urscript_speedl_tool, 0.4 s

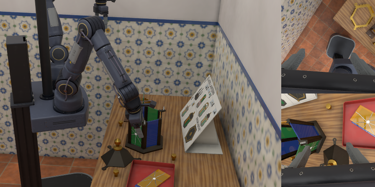R 33 831 1408, 27 91 31, -3 33 -94, 86. L -223 568 2192, 0 100 0, 51 0 -86, 110. Camera 1040, 2 43 90, 100 -4 0

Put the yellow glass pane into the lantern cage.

speedl(in_tool([-0.038, -0.248, 0.019, -0.49, -0.53, -0.89]), a=5) # right
rq_move(83) # right
speedl(in_tool([-0.001, -0.001, 0.000, 0.00, 0.00, 0.00]), a=5) # left
rq_move(0) # left
